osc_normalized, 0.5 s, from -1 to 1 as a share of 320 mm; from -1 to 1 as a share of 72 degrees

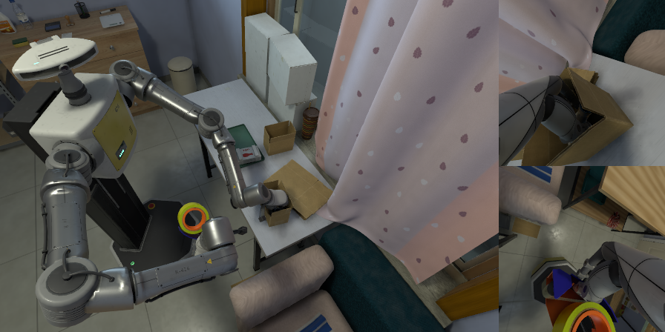R 474 -318 1002, -37 68 -63, -15 -72 -68, 0, tips 17 42 133, 24 56 136, 6 56 134, -12 55 131. L 726 -74 825, -12 23 -97, -94 -33 3, 9, tips 16 -33 133, 18 -68 135, 7 -48 68, -11 -47 60. Base. Camera 656 -672 1881, -5 61 -79, 100 7 0

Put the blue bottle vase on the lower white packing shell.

[0.000, 0.000, 0.000, 0.000, 0.000, 0.000, 1.00, 0.000, 0.000, 0.000, 0.000, 0.000, 0.000, 0.000, 0.000, 0.000, 0.003, -0.001, 0.000, -0.002, 0.002, 0.019, 0.000, 0.000, 0.000, 0.66, -0.002, 0.007, 0.001, -0.003, -0.003, -0.001, 0.000, 0.000, 0.000, 0.000, 0.000, 0.000, 0.000, 0.000, 0.000]
